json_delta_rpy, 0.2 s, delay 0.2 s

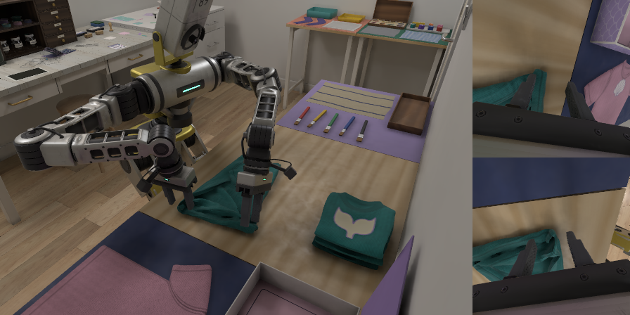R 362 -267 37, 2 15 -99, -95 -31 -7, 50. L 550 -196 49, 24 -42 -87, 16 -87 47, 50. Base. Camera 951 -683 660, -56 61 -56, 73 68 1

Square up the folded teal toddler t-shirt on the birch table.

{"right": {"position": {"x": 0.5, "y": 0.8, "z": 12.5}, "rotation": {"roll": -0.2, "pitch": 0.1, "yaw": -0.5}}, "left": {"position": {"x": -8.2, "y": 12.1, "z": 16.3}, "rotation": {"roll": 1.7, "pitch": 0.9, "yaw": 0.0}}}
